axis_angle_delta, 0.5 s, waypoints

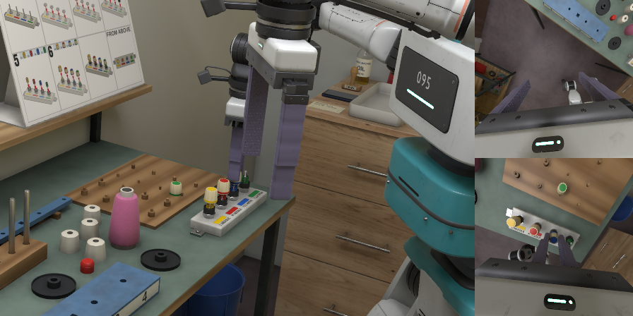R 366 -309 84, 0 0 -100, -41 -91 0, 24. L 496 290 342, 0 0 -100, 0 -100 0, 128. Camera 775 1157 696, -25 -90 -36, -97 23 11

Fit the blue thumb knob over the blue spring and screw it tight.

right position: 0.0 0.0 -0.1; rotation: 0.00 0.00 -1.00 61.3; gripper: 0.0
left position: 0.0 0.0 0.0
